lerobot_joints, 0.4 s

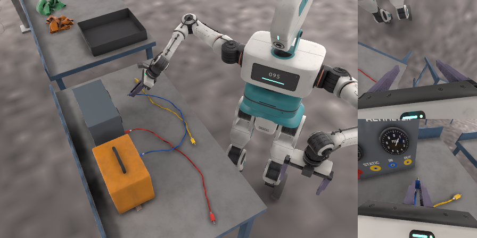R joints 82 117 -94 118 46 -63 -105, 313 -687 956, 34 -58 -74, -86 -51 0, 15. L joints 105 42 -93 85 101 -98 44, 516 242 1041, 0 0 -100, 0 100 0, 128. Torso joints 367. Base. Camera 1212 156 2093, -56 -35 -75, -48 88 -5
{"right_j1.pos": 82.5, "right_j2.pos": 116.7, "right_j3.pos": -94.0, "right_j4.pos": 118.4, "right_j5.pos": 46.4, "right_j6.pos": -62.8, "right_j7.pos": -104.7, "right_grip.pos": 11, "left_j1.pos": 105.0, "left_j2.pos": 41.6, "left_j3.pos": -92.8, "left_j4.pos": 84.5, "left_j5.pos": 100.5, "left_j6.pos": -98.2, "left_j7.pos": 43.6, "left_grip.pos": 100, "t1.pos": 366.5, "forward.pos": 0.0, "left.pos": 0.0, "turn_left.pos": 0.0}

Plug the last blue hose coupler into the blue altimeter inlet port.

{"right_j1.pos": 79.6, "right_j2.pos": 111.2, "right_j3.pos": -92.0, "right_j4.pos": 112.6, "right_j5.pos": 52.4, "right_j6.pos": -50.8, "right_j7.pos": -119.5, "right_grip.pos": 0, "left_j1.pos": 105.0, "left_j2.pos": 41.5, "left_j3.pos": -92.8, "left_j4.pos": 84.5, "left_j5.pos": 100.6, "left_j6.pos": -98.2, "left_j7.pos": 43.6, "left_grip.pos": 100, "t1.pos": 366.7, "forward.pos": -0.1, "left.pos": 0.0, "turn_left.pos": 0.0}
